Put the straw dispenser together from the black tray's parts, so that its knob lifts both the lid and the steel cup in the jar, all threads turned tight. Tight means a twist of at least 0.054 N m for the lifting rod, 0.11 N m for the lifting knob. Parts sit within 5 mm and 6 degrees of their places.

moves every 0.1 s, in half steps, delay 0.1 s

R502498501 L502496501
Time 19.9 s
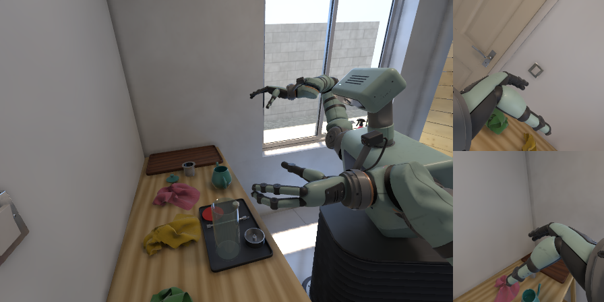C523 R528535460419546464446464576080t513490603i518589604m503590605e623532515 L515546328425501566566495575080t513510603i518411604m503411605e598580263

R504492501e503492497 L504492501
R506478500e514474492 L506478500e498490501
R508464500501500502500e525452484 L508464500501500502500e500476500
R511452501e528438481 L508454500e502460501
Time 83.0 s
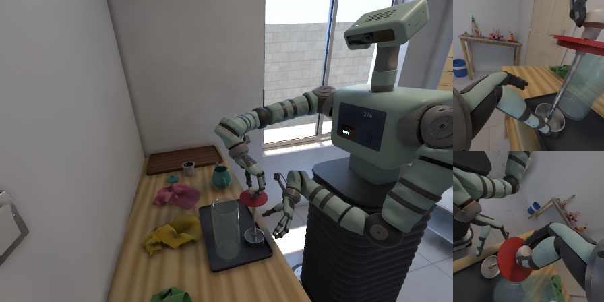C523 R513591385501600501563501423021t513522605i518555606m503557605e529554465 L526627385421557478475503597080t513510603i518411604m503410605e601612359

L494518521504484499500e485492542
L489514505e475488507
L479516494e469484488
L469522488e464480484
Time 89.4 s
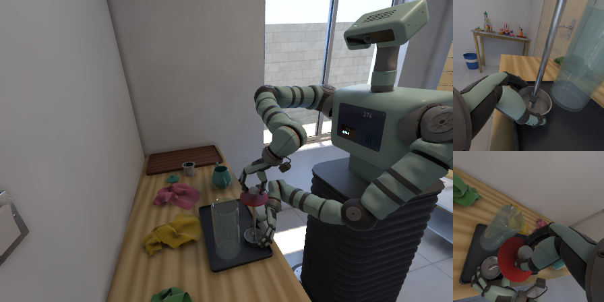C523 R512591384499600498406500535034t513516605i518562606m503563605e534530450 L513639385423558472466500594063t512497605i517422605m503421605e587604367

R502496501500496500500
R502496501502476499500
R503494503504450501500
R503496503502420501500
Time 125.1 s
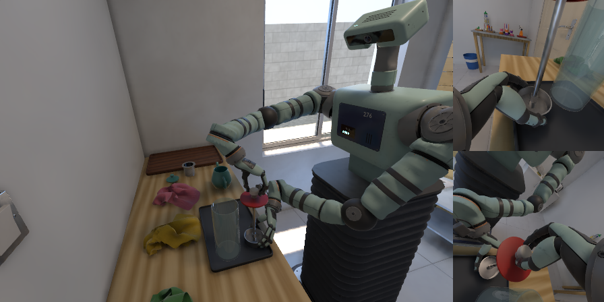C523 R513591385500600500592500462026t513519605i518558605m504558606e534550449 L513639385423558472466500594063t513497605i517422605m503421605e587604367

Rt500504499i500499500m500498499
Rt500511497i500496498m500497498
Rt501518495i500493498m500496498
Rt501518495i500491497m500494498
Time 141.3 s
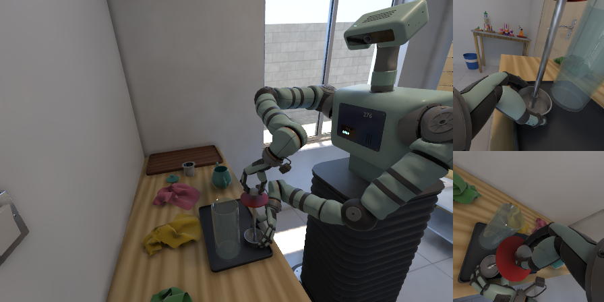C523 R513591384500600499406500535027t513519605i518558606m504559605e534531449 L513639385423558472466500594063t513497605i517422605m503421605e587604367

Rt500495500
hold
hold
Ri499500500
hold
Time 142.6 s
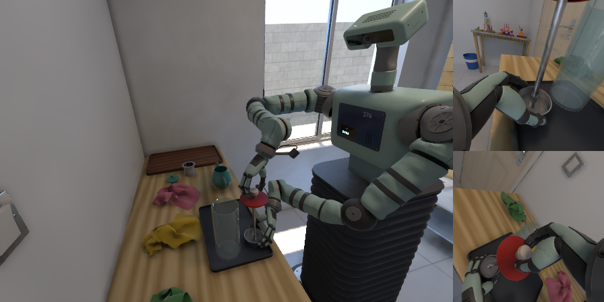C523 R513592384500600500422500438038t513514605i517565606m504564605e527544471 L513639385423558472466500594063t513497605i517422605m503421605e587604367

R502498501500382500500
R502496501500384500500
R502496499499384498500
R502498499499382498500
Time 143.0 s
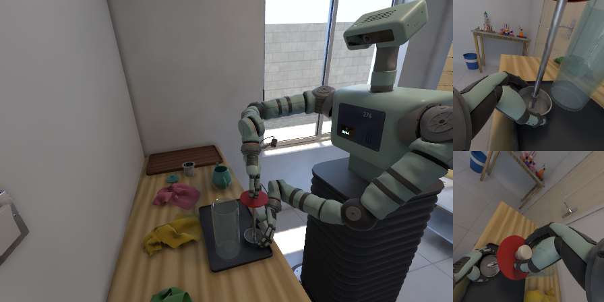C523 R513592385499600501498501400038t513514605i517565606m504564605e527550479 L513639385423558472466500594063t513497605i517422605m503421605e587604367

R502498499498382501500
R504496501498382501500
R506496500500396500500
R504496501501420502500
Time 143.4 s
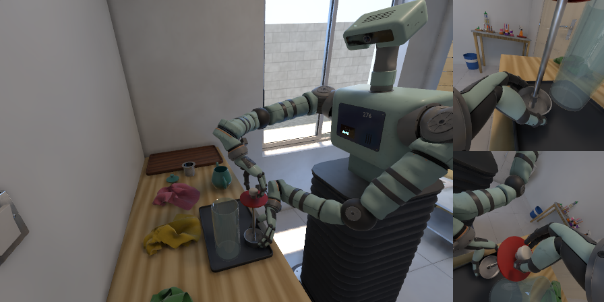C523 R513592385500600499576499435038t513514605i517565606m504564605e529553463 L513639385423558472466500594063t513497605i517422605m503421605e587604367

R504496501501448502500
R504496501502478501500
hold
hold
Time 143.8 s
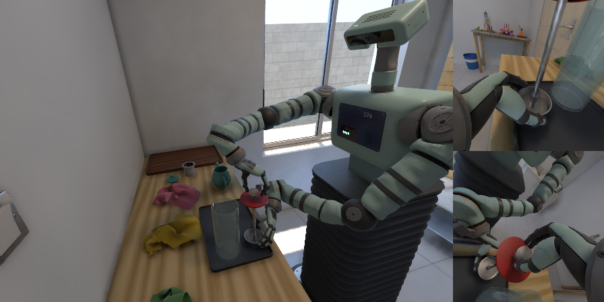C523 R513592385501600499592499462038t513514605i517565606m504564605e534550449 L513639385423558472466500594063t513497605i517422605m503421605e587604367

R503498503501500502500
hold
R502496501
Rt500506500i500493500m500495500
hold
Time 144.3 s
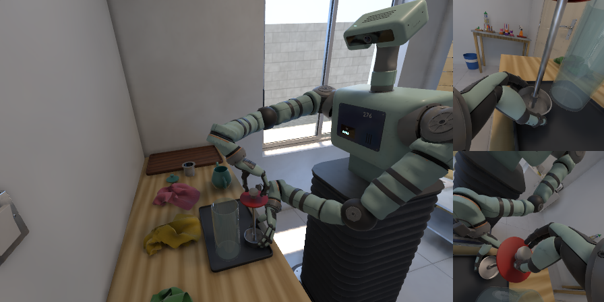C523 R513592385500600499592500462038t513514605i517565606m504564605e534550449 L513639385423558472466500594063t513497605i517422605m503421605e587604367

Rt500506500i500493500m500495500
Rt500505500i500493500m500495500
Rt499505500i500493500m500495500
Rt499500500i500498500m500495500
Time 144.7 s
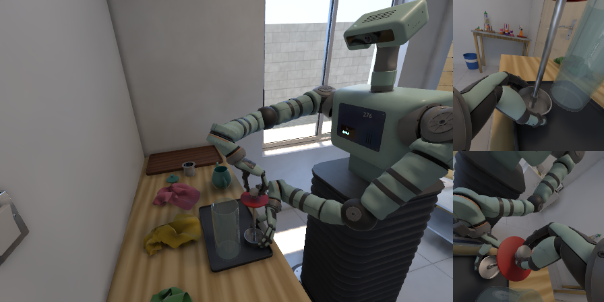C523 R513591385500600500592500462026t513519605i517557606m504558605e534550449 L513639385423558472466500594063t513497605i517422605m503421605e587604367

Ri500499499m500494500
Rt501509498i500493498m500499499
Rt501517496i500489497m500498498
hold
R502498501500512500500m500497498
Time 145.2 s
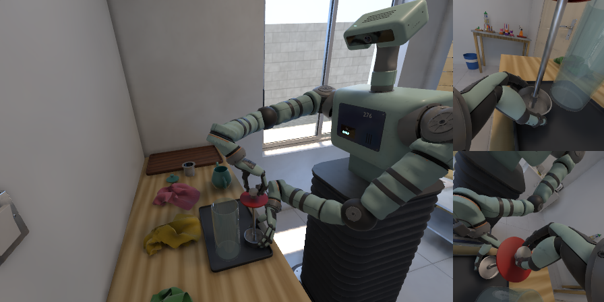C523 R513591385500600500592500462023t513519605i518554606m504556605e534550449 L513639385423558472466500594063t513497605i517422605m503421605e587604367

R502498501500536500500t501514497m500496499
R504498501500566500500
R502498501500596500500t503515496i499490497
R502498501498612501500t503517495i499489496m500495498
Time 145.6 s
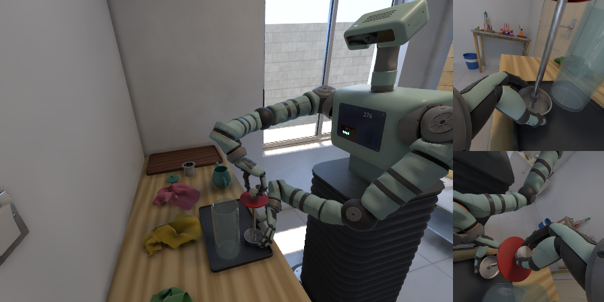C523 R513592385499600500579501438022t512520605i518554606m503556605e531553459 L513639385423558472466500594063t513497605i517422605m503421605e587604367

R502498499498616501500t503518495i499488496
R501496498498618499500t503519495i499487496m500494498
R503496497498618499500
R503498497498616501500
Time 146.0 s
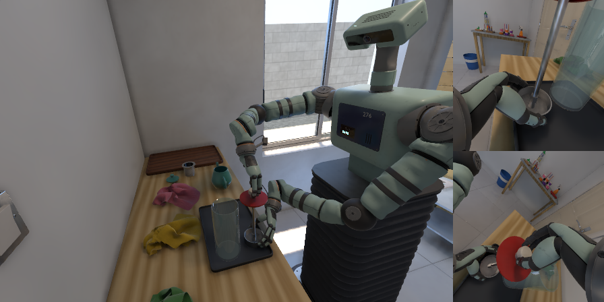C523 R513592385500600501503501400021t512521605i518553606m503556605e527551478 L513639385423558472466500594063t512497605i517422605m503421605e587604367

R503498497498616501500
R501498498498618499500
R499498498498618499500
R499498498500618500500
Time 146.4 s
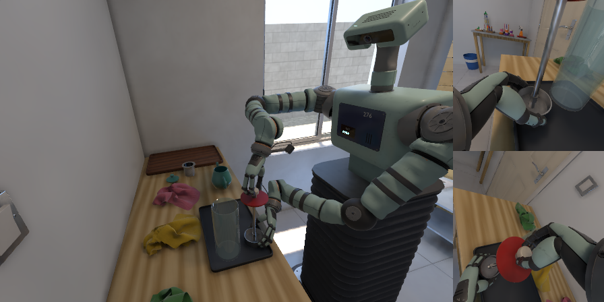C523 R513592384500600500433500426021t512521605i519553606m503556605e527542474 L513639385423557472466500594063t512497605i517422605m504421605e587604367

R500498500502618499500
R502498499502604501500
R502498499502580501500
R502498501502552499500
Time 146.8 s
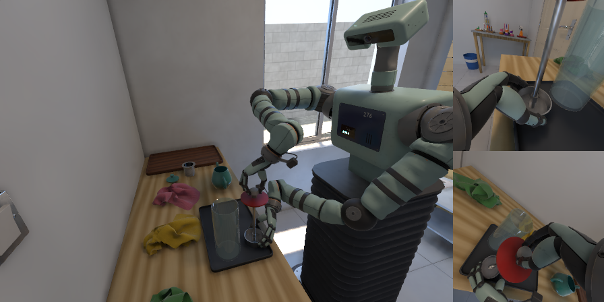C523 R513592384500600498401500512021t512521605i519553606m503556605e531533455 L513639385423558472466500594063t512497605i517422605m503421605e587604367

R503498503502524499500t504516495i498489496m501495498
Rt503514497i498490497m501496499
R502498501
Rt502516496i499489497
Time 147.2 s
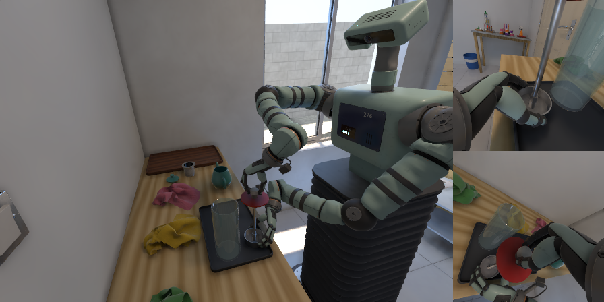C523 R513592384499600499407500536021t513520605i518554606m503556605e534530449 L514639385423558472466500594063t512497605i517422605m504421605e587604367

Rt501509498i500494498m500498499
Rt500500499i501500500m500500499
Rt500499500i500501500m500501500
Rt500499500i500501500m500502500
Rt500498500i499502500m500502500
Rt500498500i500503500m500503500
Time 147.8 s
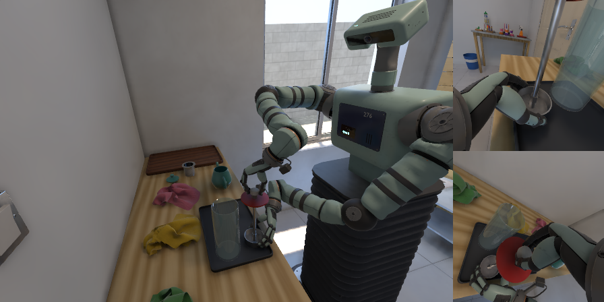C523 R513592384500600500406500535026t513518605i518556606m504558605e534530449 L514639385423558472466500594063t513497605i517422605m503421605e587604367

Rt500493500i500511499m500507500
Rt500496500i500509499
Ri500505499
Ri500501500
R502496501500486500500t500501500
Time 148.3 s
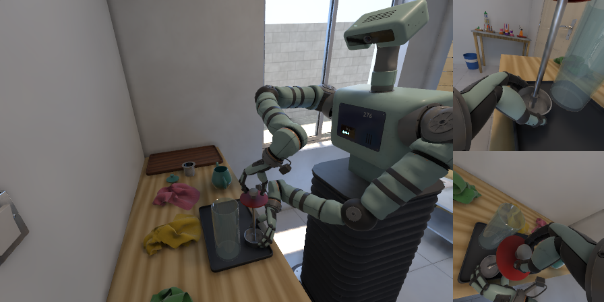C523 R513592384500600500406500535039t513513605i518565605m504564605e534530449 L513639385423558472466500594063t512497605i517422605m503421605e587604367

R502496501500464500500
R502496501500434500500
R504498501500406500500
R503498503500388500500
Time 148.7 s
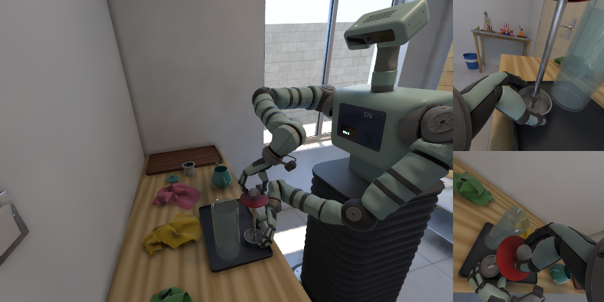C523 R513592384500600500400500508038t513514605i518565605m504565605e531533456 L513639385423558472466500594063t512497605i517422605m503421605e587604367

R503498503498384501500
R503496503498382501500
R504496501500382500500
R504498501501382502500
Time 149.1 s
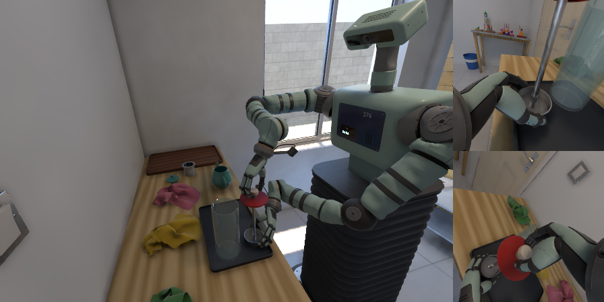C523 R513592384501600500421501438038t513514605i518565605m504565605e527544475 L513639385423558472466500594063t513497605i517422605m503421605e587604367

R502498499498384501500
R500496500498384499500
R501496502499382498500
R502498501500382500500
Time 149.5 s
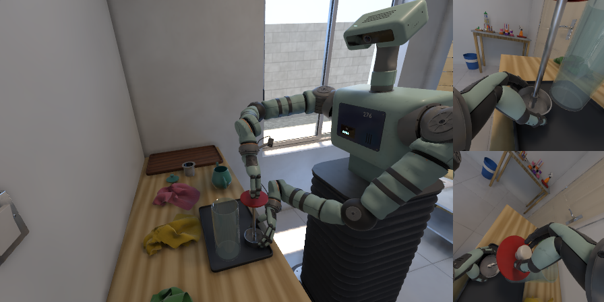C523 R513592385500600501509501400038t513514605i518565605m504565605e527551478 L513639385423558472466500594063t512497605i517422605m503421605e587604367

R504498499498382501500
R506498498500394500500
R506496500501418502500
R504496501501448504500
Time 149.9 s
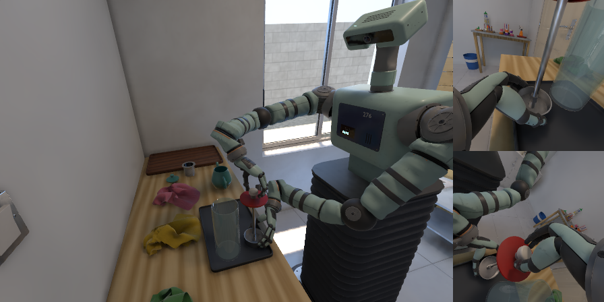C523 R513592385501600499581499441038t513514605i518565605m504565605e531552458 L513639385423558472466500594063t513497605i517422605m503421605e587604367

hold
R503496503502496501500
hold
hold
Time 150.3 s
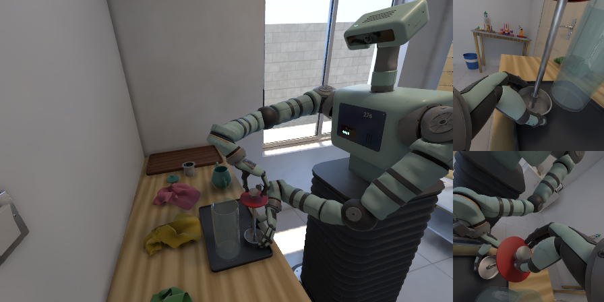C523 R513592385500600499592500462038t513514605i518565605m504565605e534550449 L513639385423558472466500594063t513497605i517422605m503421605e587604367

R502498501t500505500i500495500m500495500
hold
Rt500505500i500495500m500495500
Rt500505500i500495500m500495500
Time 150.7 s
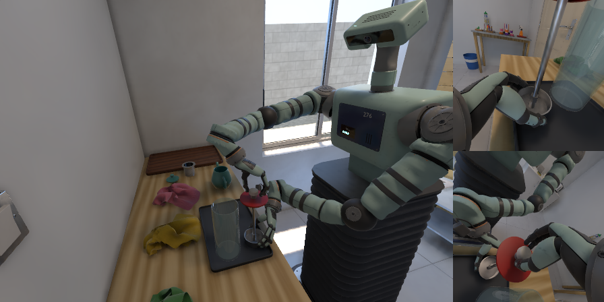C523 R513592385500600500592500462032t513517605i518562605m504561605e534550449 L513639385423558472466500594063t513497605i517422605m503421605e587604367

Rt499505500i500495500m500495500
Rt499505500i500495500m500495500
Rt500502500i500499500m500499500
Rt501508498i500496499m500499499
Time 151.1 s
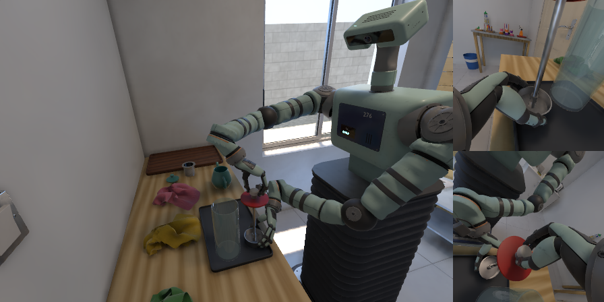C523 R513592385500600500592500462025t513520605i518557606m504557605e534549449 L513639385423558472466500594063t513497605i517422605m503421605e588604367

Rt501515496i500493498m500497499
Rt501518494i500490497m500495498
R504498501500512500500m500494498
R504498501500536500500t501517495i499488497m500493498e487526541
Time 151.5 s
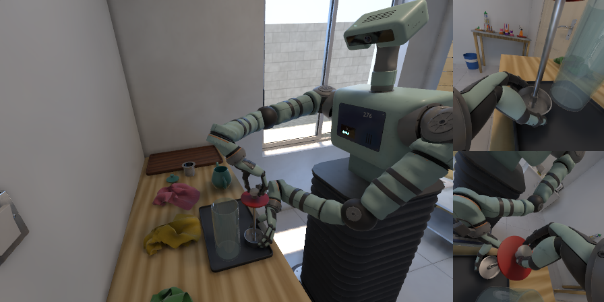C523 R513592385500600500592500460022t513522604i518557605m503557605e534549449 L513639385423558472466500594063t513497605i517422605m503421605e587604367

R502496501500566500500t501514496i499490497
R501496502498596501500t501513497i499492498m500494498
R501496502498612501500t502515496i499491497
R502496499498616501500t502517495i499490497m501493498
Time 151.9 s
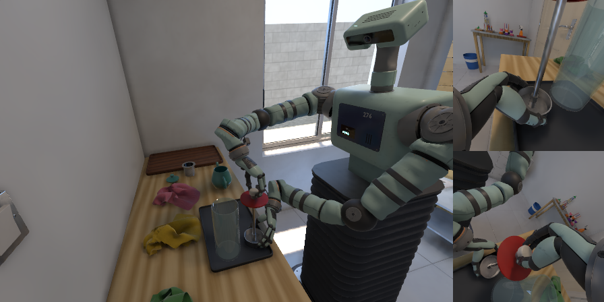C523 R513592385499600501564501424022t513522604i518556605m503557605e530555464 L513639385423558472466500594063t513497605i517422605m503421605e587604367

R503496497498618499500t502518495
R505496496498618499500i500490497e495474539
R503496497498616499500
R501496498498616501500
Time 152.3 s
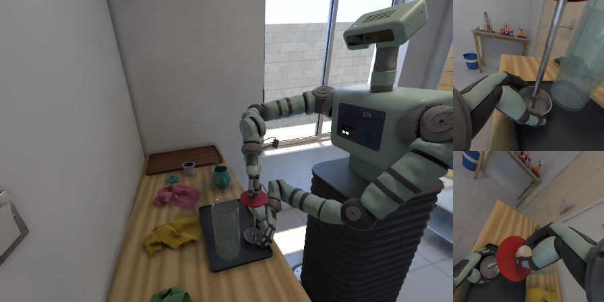C523 R513592385500600501471501404022t513522605i518556605m504557605e528552479 L513639385423557472466500594063t513497605i517422605m503421605e587604367

R501498498500618500500
R501496498500618500500
R501496498500618500500
R499498498502618499500e520444400
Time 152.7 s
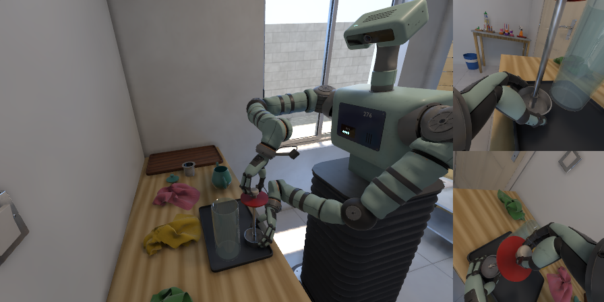C523 R513592384501600499408500462022t513522605i518556605m504557605e527545471 L513639385423557472466500594063t513497605i517422605m503421605e587604367

R500496500502604501500
R502496501502580501500
R502496501502552501500
hold
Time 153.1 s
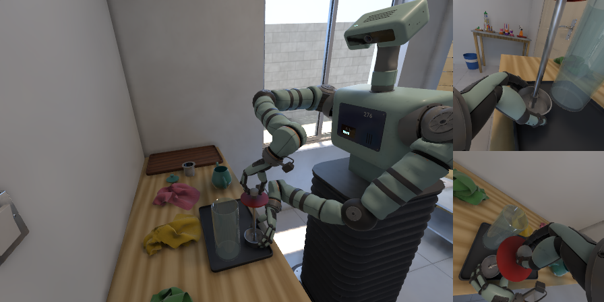C523 R513592384500600499405500530022t513522605i518555605m504557605e532534452 L513639385423558472466500594063t513497605i517422605m503421605e587604367

R501496504500506500500t503513497i499493498m500495498
hold
hold
Rt501507498i500496499m500498499
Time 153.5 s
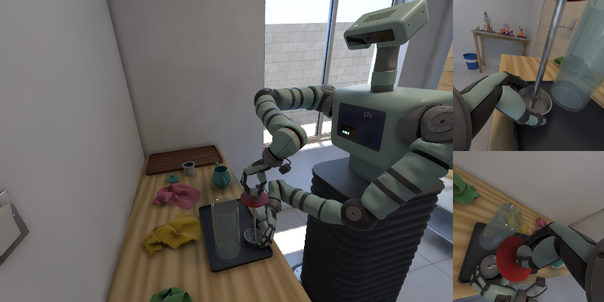C523 R512592384499600499407500536022t514521605i518556605m504556605e533533449 L513639385423558472466500594063t513497605i517422605m504421605e587604367

Rt499500500i501500500m500500501
Rt499499500i500501500m500501500
Rt499499500i500502500m500502500
Rt499499500i500502500m500503500
Rt500498500i500503500m500503500
Rt500494500i500506500m500506500
hold
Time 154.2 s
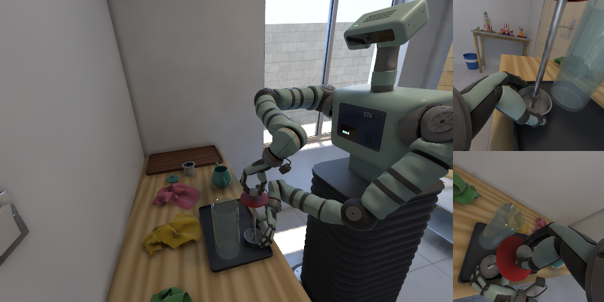C523 R513592384500600499407500536028t513519605i518559605m503560606e533533449 L513639385423558472466500594063t513497605i517422605m503421605e587604367

Rt500496500
Rt500499500
hold
hold
R502496501500486500500
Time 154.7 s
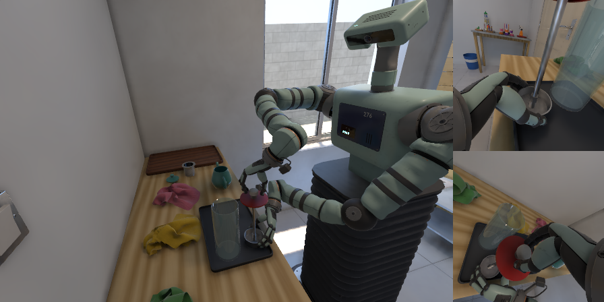C523 R513592384500600499407500536038t513514605i518564605m503565606e533533449 L513639385423558472466500594063t513497605i517422605m503421605e587604367

R504496499500462500500
R502498501500434500500
R502498501500406500500
R503498503500390500500
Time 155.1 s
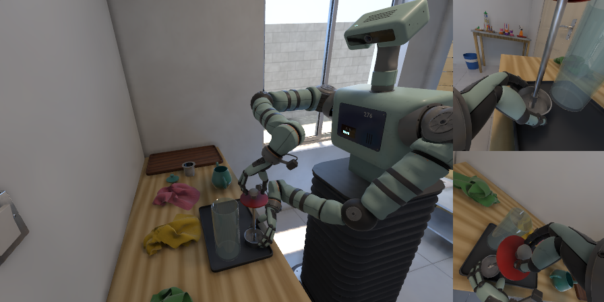C523 R513592384500600500400500508038t513514605i518564605m503565606e530536456 L513639385423558472466500594063t513497605i517422605m503421605e587604367

R503496503501384502500
R504496501499382502500
R504498501498382501500
R502498501500382500500
